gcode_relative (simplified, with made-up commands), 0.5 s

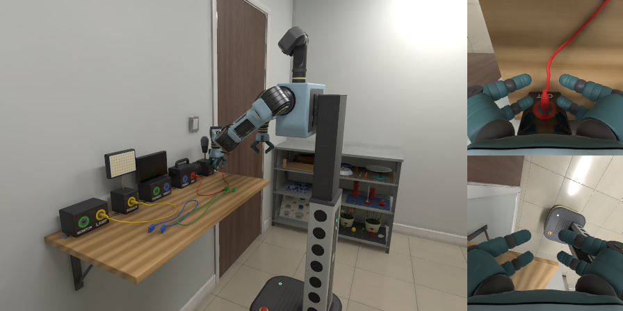R 332 -245 100, 0 0 -100, -94 -35 0, 33, tips 19 -25 109, 19 24 109, -19 25 109, -19 -25 109. L 499 9 33, 0 0 -100, -2 100 0, 34, tips 19 25 110, 19 -25 110, -19 -25 109, -19 25 109. Base. Camera -341 1280 472, 49 -85 -22, -87 -50 0

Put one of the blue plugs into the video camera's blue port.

T1 G91 G1 X0.2 Y-0.1 Z-0.1 A0.0 B0.0 C0.0 S33.0
T2 G91 G1 X-49.0 Y2.8 Z31.1 A0.0 B1.1 C0.6 S34.2
M100 (base) -0.3 0.0 0.0
